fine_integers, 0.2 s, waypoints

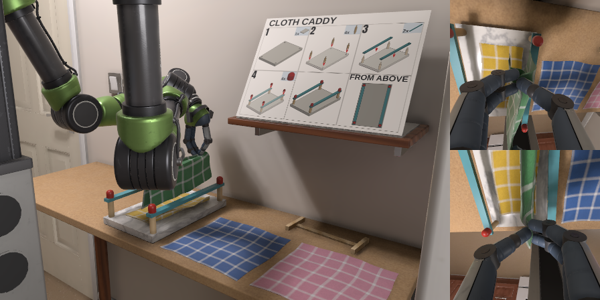R 376 77 192, 0 12 -99, -1 -99 -12, 0, tips 0 1 142, 12 13 145, -12 15 145. L 572 60 193, 0 -13 -99, 0 -99 13, 0, tips 0 -3 142, 12 -16 145, -12 -16 146. Base. Camera -353 -702 501, 79 57 -24, 59 -81 1
37552,7675,19214,-30214,115,-25,0,0,64,14230,1151,1283,14541,-1152,1530,14457,57209,6003,19256,30081,-54,-50,0,0,-314,14188,1151,-1619,14549,-1152,-1586,14580,0,0,0

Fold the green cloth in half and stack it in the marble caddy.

37622,5873,16714,-30232,112,-42,55,0,925,13783,1151,229,14139,-1152,939,14253,57278,4202,16756,29999,-56,-27,0,0,-1216,13684,1151,-737,14249,-1152,-677,14227,12,-61,0
